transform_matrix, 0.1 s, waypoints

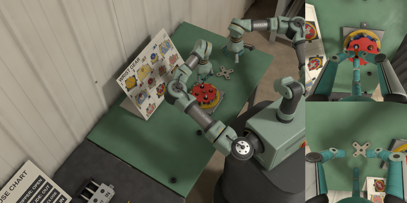R 531 -199 126, 0 0 -100, 4 100 0, 53, tips 0 -35 136, 30 17 136, -30 17 136. L 519 29 138, 0 0 -100, -55 -83 0, 10, tips 0 13 146, 11 -6 147, -12 -6 146. Base. Camera -390 770 1676, 51 -24 -82, -56 -82 -11
right matrix: -0.999 0.036 -0.003 0.531 0.036 0.999 -0.003 -0.199 0.003 -0.003 -1.000 0.126; gripper: 0.053; thumb: 0.000 -0.035 0.136; index: 0.030 0.017 0.136; middle: -0.030 0.017 0.136
left matrix: 0.834 -0.552 0.002 0.519 -0.552 -0.834 -0.002 0.029 0.003 0.000 -1.000 0.138; gripper: 0.010; thumb: 0.000 0.013 0.146; index: 0.011 -0.006 0.147; middle: -0.012 -0.006 0.146
base: 0.000 0.000 0.000

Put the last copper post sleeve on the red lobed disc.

right matrix: -0.999 0.036 -0.003 0.531 0.036 0.999 -0.005 -0.199 0.003 -0.005 -1.000 0.126; gripper: 0.054; thumb: 0.000 -0.036 0.137; middle: -0.031 0.017 0.136
left matrix: 0.834 -0.552 -0.005 0.520 -0.552 -0.834 0.003 0.029 -0.006 0.001 -1.000 0.121; gripper: 0.000; thumb: 0.000 0.008 0.143; index: 0.003 -0.001 0.142; middle: -0.004 -0.002 0.142
